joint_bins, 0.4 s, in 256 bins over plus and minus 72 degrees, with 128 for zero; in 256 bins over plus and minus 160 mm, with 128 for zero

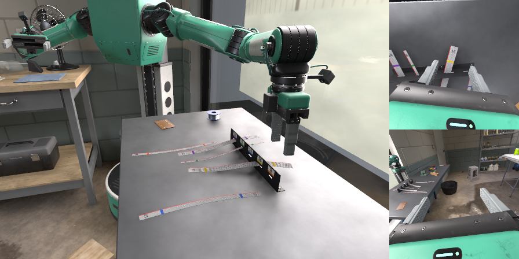R joints 53 57 -61 137 22 -27 -135, 512 -65 1110, 60 79 -10, 80 -60 9, 110. L joints 36 73 -19 53 -114 92 91, 476 849 929, 4 6 -100, 85 53 7, 66. Torso joints 637. Camera 983 912 1173, -79 -46 -41, -50 87 -1

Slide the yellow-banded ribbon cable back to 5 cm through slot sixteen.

128 128 128 128 128 128 128 255 115 135 135 159 119 116 154 185 129
